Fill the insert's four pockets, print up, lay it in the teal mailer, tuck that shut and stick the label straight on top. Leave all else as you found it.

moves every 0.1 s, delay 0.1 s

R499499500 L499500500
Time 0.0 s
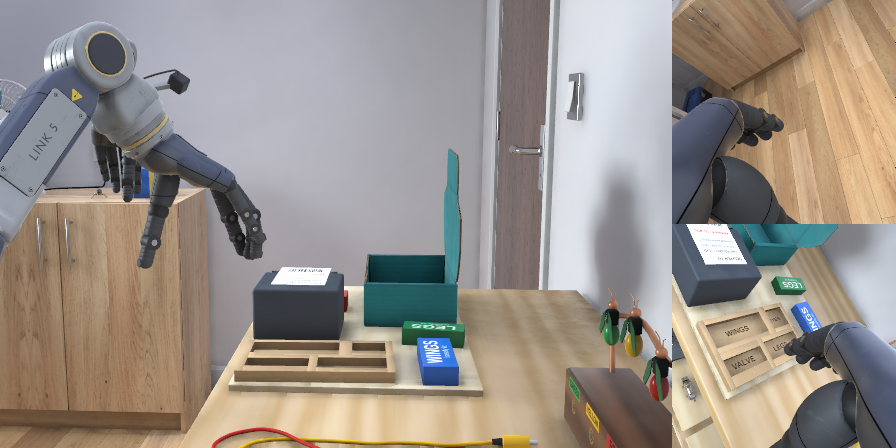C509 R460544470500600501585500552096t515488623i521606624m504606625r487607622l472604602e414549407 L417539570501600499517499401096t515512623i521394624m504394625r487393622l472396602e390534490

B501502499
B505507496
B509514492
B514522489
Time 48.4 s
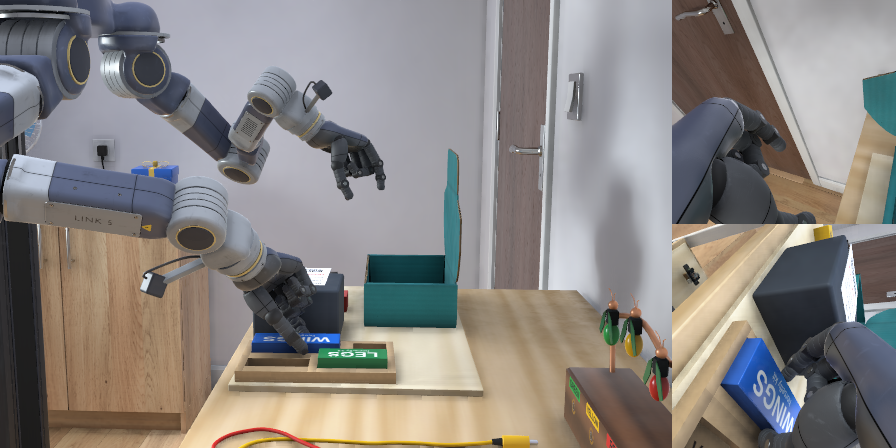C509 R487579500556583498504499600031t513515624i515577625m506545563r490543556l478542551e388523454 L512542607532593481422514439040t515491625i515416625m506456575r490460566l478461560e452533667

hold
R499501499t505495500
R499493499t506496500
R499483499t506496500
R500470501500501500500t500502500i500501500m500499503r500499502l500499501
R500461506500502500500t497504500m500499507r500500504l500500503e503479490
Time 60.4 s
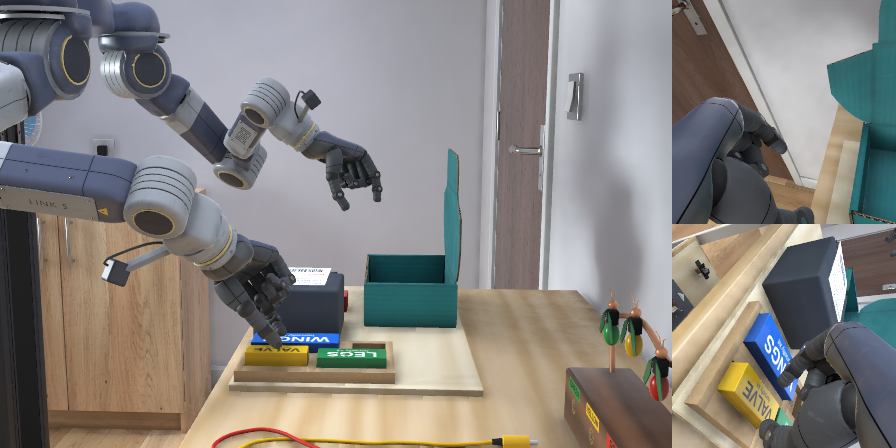C509 R481571485555583495508500600019t515523624i515570625m506544574r490540566l479539560e378519455 L510547598530592474415513449033t515486625i515420625m506456574r490460566l478461559e450535666

R504487498501514507500 L490519470493517500500t500502500
R504490498502515508500 L491518471493517500500e486507505
R504490498503516508500 L491517472493517500500e489504505
R504491498503516508500 L491518472493517501500e491504503
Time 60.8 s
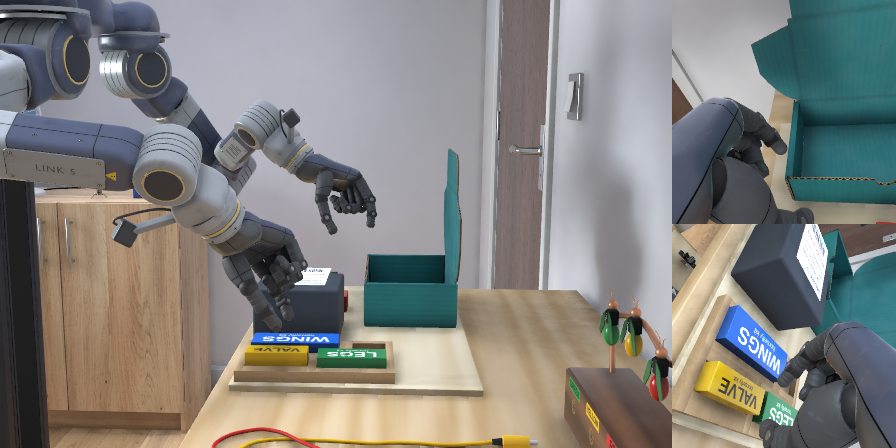C509 R482566483544589487529500596019t515523624i515570625m506544574r490540566l479539560e380511451 L506556584522588459405510471035t515487625i515420625m506456574r490460566l479461559e444539667

R504492498503515508500 L491518471493517501500e494503501
R503492498504515507500 L490520468494517501500e499502499
R503492498504516507500 L490522466494516502500e503501495
R503492497505516507500 L491521471495512502500
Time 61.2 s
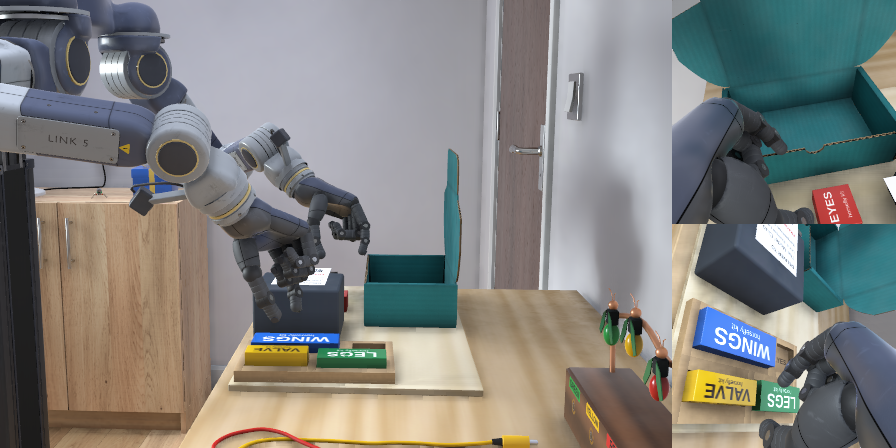C509 R484563482529594483551500586019t515523624i515570625m506544574r490540566l479539560e384503448 L501564569508584447400506495035t515488625i515420625m506456574r490460566l479461559e442541667

R503492497505516507500 L494518480497508501500
R503492497505516506500 L496512489
R503493497506515506500 L498504497499501500500
R503493497506515506500
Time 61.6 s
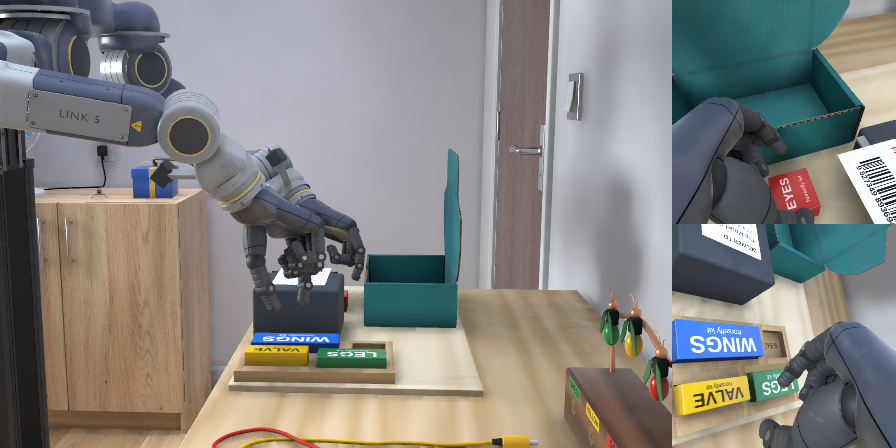C509 R485560480515598486570500571019t515523624i515570625m506544574r490540566l479539560e388496446 L499571561501582443400505505035t515488625i515420625m506456574r490460566l479461559e442542664

R503493498506516505500e506488498
R503493497507516504500e506488499 L499499501
R503493497508515504500
R502493497508515504500
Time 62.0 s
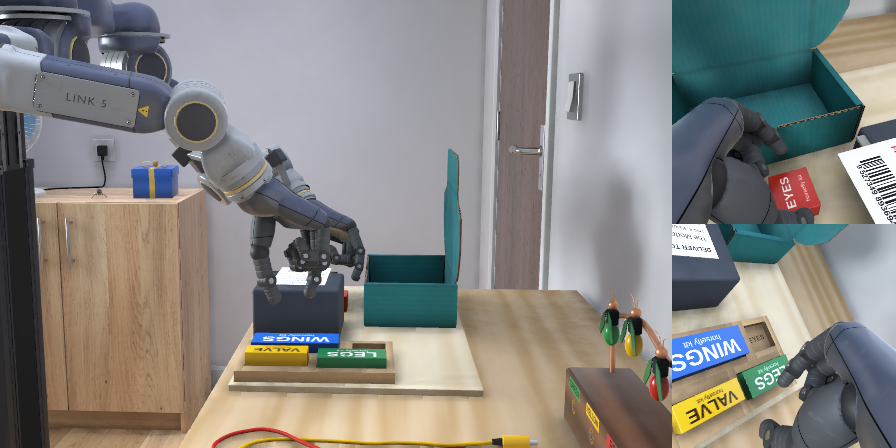C509 R486557479504600494585500552019t515523624i515570625m506544574r490540566l479539560e390491445 L499571561501582443400505506035t515488625i515420625m506456574r490460566l479461559e442543664

R502493496507515504500
R502493496507516503500
R502493497508516503500
R502493497508515502500e498493500
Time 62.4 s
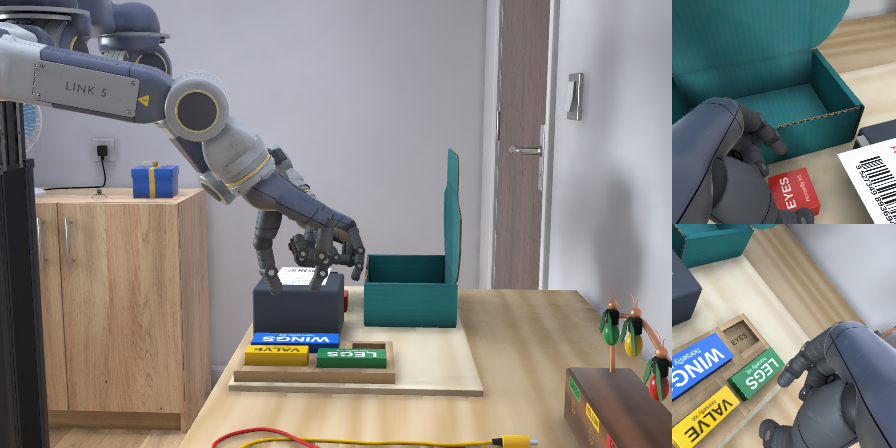C509 R488554478498600506595500530019t515523624i515570625m506544574r490540566l479539560e390489445 L499571561501582443400505505035t515488625i515420625m506456574r490460566l479461559e442543664

R502494496508515501500e497492500
R501494496508515501500 Le501499500
R501493496509515501500
R501493497509516500500
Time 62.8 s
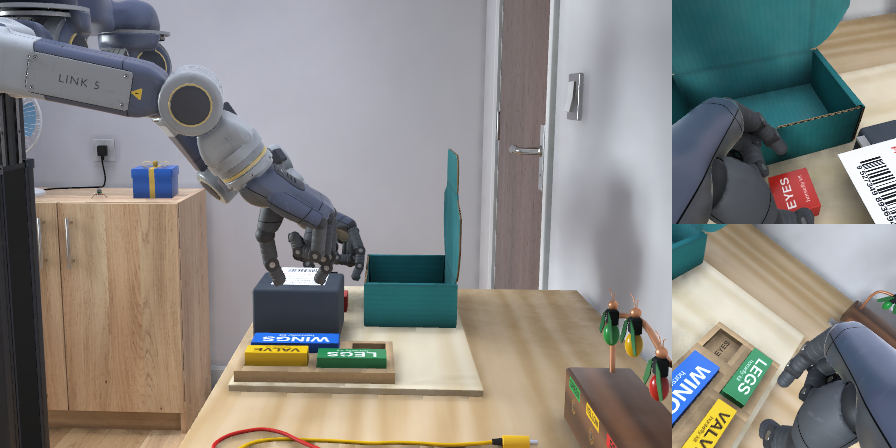C509 R489552476499598519600500507019t515523624i515570625m506544574r490540566l479539560e389486445 L499571561501582443400505505035t515488625i515420625m506456574r490460566l479461559e442542664

R502492496508516499500e494491501
R501493497508515499500
R501493496508515499500
R501493496508515498500
